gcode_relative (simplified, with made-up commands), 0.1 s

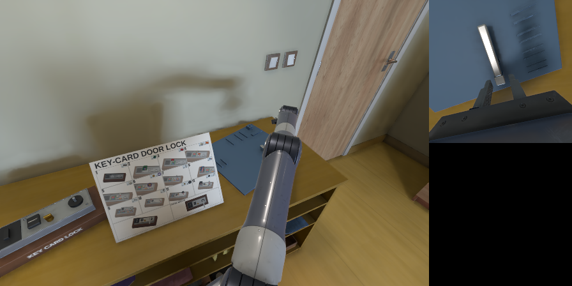R 453 -556 59, -1 1 -100, -2 -100 -1, 38. Base. Camera 13 104 734, 64 -42 -64, -55 -83 0

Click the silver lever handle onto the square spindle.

G91 G1 X0.4 Y0.1 Z-0.3
